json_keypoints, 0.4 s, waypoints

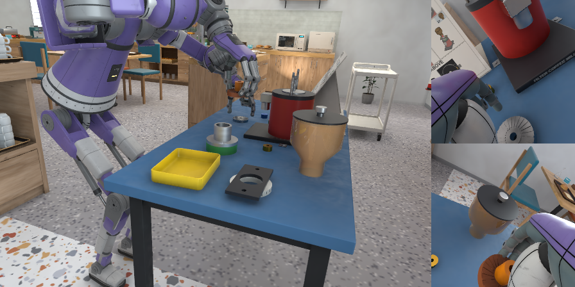R 579 -141 922, 1 0 -100, 96 -28 1, 50, tips 16 13 124, 21 78 125, 4 79 125, -13 73 122. L 469 194 777, 0 0 -100, -100 -6 0, 51, tips 15 -2 124, 15 -91 125, 6 -44 74, -10 -40 66. Base. Camera 844 -873 1057, -38 86 -34, 91 42 4
{"right": {"points": [578.3, -141.0, 1041.8, 545.3, -131.0, 921.6, 612.8, -151.1, 922.0], "thumb": [15.7, 13.0, 124.3], "index": [21.3, 78.2, 125.4], "middle": [4.1, 78.6, 125.2], "ring": [-12.7, 72.7, 121.7]}, "left": {"points": [469.2, 194.5, 896.8, 433.8, 192.2, 776.9, 504.2, 196.6, 776.7], "thumb": [15.0, -2.0, 124.2], "index": [14.8, -91.3, 125.2], "middle": [6.1, -43.8, 74.3], "ring": [-9.9, -40.1, 65.9]}, "base": [0.0, 0.0, 0.000]}

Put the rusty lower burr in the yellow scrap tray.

{"right": {"points": [529.7, -263.0, 959.9, 504.9, -250.6, 839.9, 554.0, -276.7, 839.9], "thumb": [17.1, 34.7, 120.5], "index": [20.3, 63.2, 122.6], "middle": [4.6, 72.3, 124.0], "ring": [-12.7, 72.7, 121.6]}, "left": {"points": [469.0, 194.4, 897.0, 433.6, 192.1, 777.0, 504.1, 196.6, 776.9], "thumb": [15.1, -2.1, 124.2], "index": [14.8, -91.5, 125.2], "middle": [6.7, -43.9, 74.3], "ring": [-9.9, -40.2, 65.1]}, "base": [0.0, -0.1, 0.000]}
